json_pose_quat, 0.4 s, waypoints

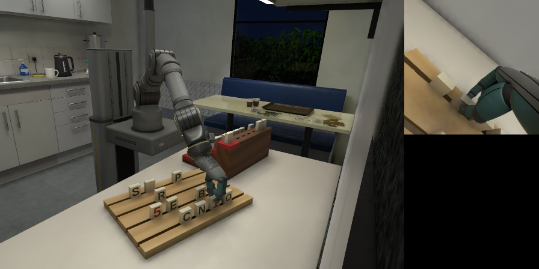R 581 -311 901, 0 0 -100, 94 -33 0, 2, tips 13 28 104, 13 50 105, 5 36 60. Base. Camera 848 -833 1274, -49 81 -32, 85 52 4
{"arm": {"position": [0.581, -0.311, 0.901], "rotation": [0.000, -0.816, -0.578, 0.001], "gripper": 0.002, "thumb": [0.013, 0.028, 0.104], "index": [0.013, 0.050, 0.105], "middle": [0.005, 0.036, 0.060]}, "base": [0.000, 0.000, 0.000]}

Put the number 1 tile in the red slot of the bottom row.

{"arm": {"position": [0.581, -0.311, 0.917], "gripper": 0.000, "thumb": [0.014, 0.034, 0.102], "index": [0.014, 0.044, 0.103], "middle": [0.005, 0.036, 0.056]}}
